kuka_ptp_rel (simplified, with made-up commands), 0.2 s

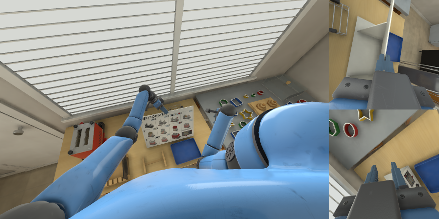R joints 43 0 117 0 -100 75, 375 -491 239, 22 -20 -95, -85 44 -29, 36. L joints -25 42 51 42 -101 -52, 521 -151 271, -42 -53 -74, -87 1 49, 3. Torso joints 838. Base. Camera 100 -20 952, 54 -15 -83, -27 -96 0

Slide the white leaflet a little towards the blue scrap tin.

R: PTP_REL {A1 -0.05, A2 0.06, A3 -0.11, A4 -0.03, A5 0.02, A6 0.03}
L: PTP_REL {A1 -0.28, A2 -2.87, A3 5.22, A4 0.64, A5 -1.14, A6 2.52}
L: GRIP(0.3)
